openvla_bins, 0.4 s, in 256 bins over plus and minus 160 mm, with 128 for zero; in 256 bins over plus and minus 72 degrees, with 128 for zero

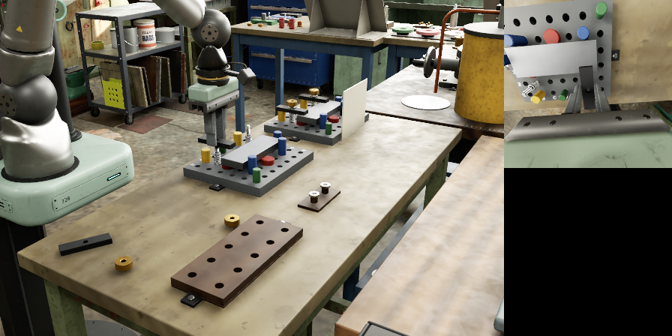R -75 -63 1145, 2 91 41, -55 35 -76, 22. Base. Camera 483, -2 -91 -40

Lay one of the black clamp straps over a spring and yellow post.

128 141 134 128 128 128 0 128 128 128
